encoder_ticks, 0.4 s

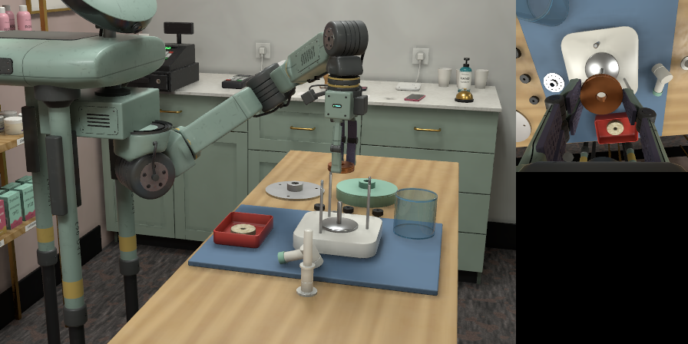R joints -47 116 66 91 62 112 132, 681 -42 191, 0 1 -100, -12 -99 -1, 51. Torso joints 602. Base. Camera 879 -1408 564, -25 93 -28, 96 26 0
1519,3367,2797,3080,2754,3319,3550,51,602,0,0,2048

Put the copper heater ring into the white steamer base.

1517,3360,2802,3089,2757,3314,3547,40,602,0,0,2048
